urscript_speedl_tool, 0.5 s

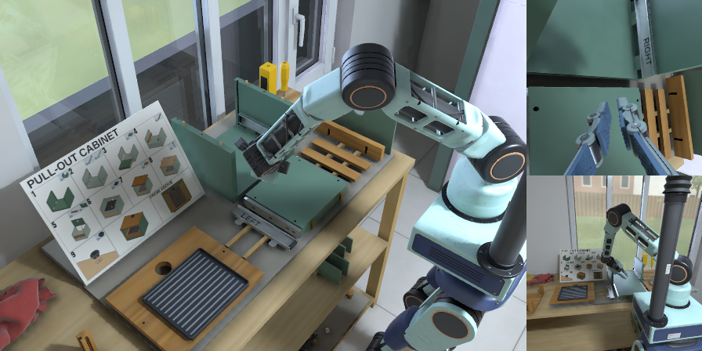R 30 994 1106, 13 71 69, 32 -69 65, 13. Base. Camera 1119, 0 68 73, 100 0 0

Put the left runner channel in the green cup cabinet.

speedl(in_tool([-0.042, -0.155, -0.134, 0.89, -0.65, 0.21]), a=5)
rq_move(231)
set_base([0.000, 0.000, 0.000])
